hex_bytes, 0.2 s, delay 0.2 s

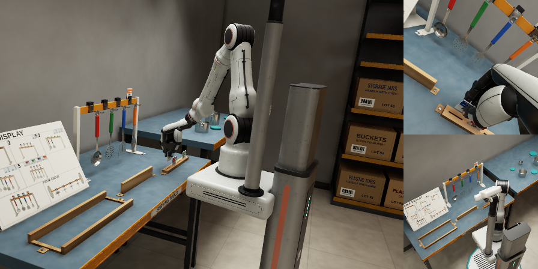R -113 499 1646, -5 100 1, -94 -5 34, 0, tips 21 57 176, 33 75 178, 8 75 178, -14 57 86, -30 57 77. Base. Camera 595, 2 23 97, 100 -10 0

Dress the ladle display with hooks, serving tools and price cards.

8188C9694800800800FF48008008008008008008008008007F48097E27F980B7E8800800800
